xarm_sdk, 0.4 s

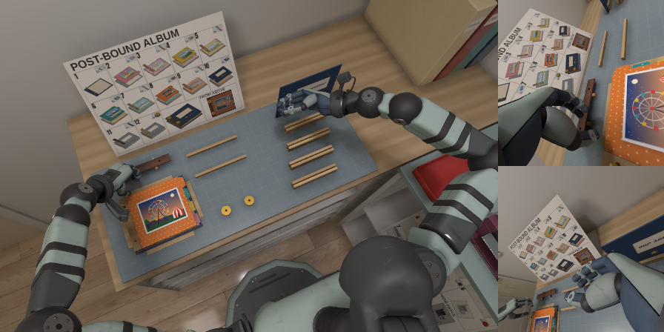R 519 -139 227, 6 99 -12, 83 -12 -54, 17, tips 13 24 104, 18 54 106, 4 54 105, -11 55 103. L 537 285 89, -1 -1 -100, -76 65 -1, 29, tips 12 -18 104, 20 -60 105, 5 -61 105, -8 -34 55. Base. Camera 154 119 952, 33 -15 -93, -40 -92 1
right.set_servo_cartesian([518.5, -139.2, 226.8, -102.9, -56.2, 7.6])
right.set_gripper_position(181)
right.move_thumb(13.1, 24.4, 104.3)
right.move_index(17.8, 53.9, 105.6)
right.move_middle(3.6, 54.4, 105.1)
right.move_ring(-10.8, 54.6, 102.6)
left.set_servo_cartesian([536.7, 285.2, 88.7, -179.7, -0.9, -130.6])
left.set_gripper_position(310)
left.move_thumb(12.3, -18.4, 104.1)
left.move_index(19.8, -60.1, 105.2)
left.move_middle(5.3, -60.6, 105.1)
left.move_ring(-8.4, -33.7, 55.4)
base.move(0.0, 0.0, 0.0)

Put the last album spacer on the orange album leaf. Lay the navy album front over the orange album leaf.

right.set_servo_cartesian([550.6, -235.1, 232.6, -102.2, -69.6, 9.4])
right.set_gripper_position(184)
right.move_thumb(13.2, 24.4, 103.9)
right.move_index(17.8, 53.8, 105.6)
right.move_middle(3.6, 54.3, 105.1)
left.set_servo_cartesian([575.6, 264.4, 87.7, -179.6, -0.4, -106.5])
left.set_gripper_position(309)
left.move_thumb(12.5, -18.7, 104.1)
left.move_index(19.8, -60.2, 105.2)
left.move_middle(5.2, -59.8, 105.0)
left.move_ring(-8.3, -33.7, 55.0)
base.move(-0.1, 0.2, 0.0)
